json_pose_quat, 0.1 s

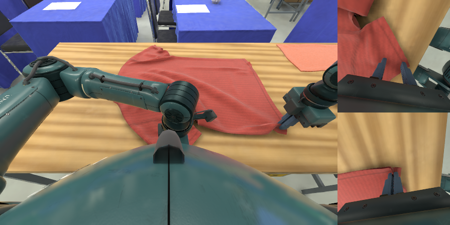R 335 -382 828, -2 -1 -100, -100 -1 2, 3. L 265 -17 818, 0 2 -100, -100 -6 0, 40. Base. Head 0 54. Camera 102 0 1217, 59 0 -81, 0 -100 0
{"right": {"position": [0.335, -0.382, 0.828], "rotation": [0.012, 0.710, -0.704, -0.003], "gripper": 0.003}, "left": {"position": [0.265, -0.017, 0.818], "rotation": [0.005, -0.727, 0.686, 0.006], "gripper": 0.040}, "base": [0.000, 0.000, 0.000], "head": [0.000, 0.943]}

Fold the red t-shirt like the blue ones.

{"right": {"position": [0.335, -0.382, 0.827], "rotation": [0.012, 0.709, -0.705, -0.003], "gripper": 0.001}, "left": {"position": [0.264, -0.017, 0.818], "rotation": [0.003, -0.728, 0.686, 0.004], "gripper": 0.037}, "head": [0.002, 0.942]}
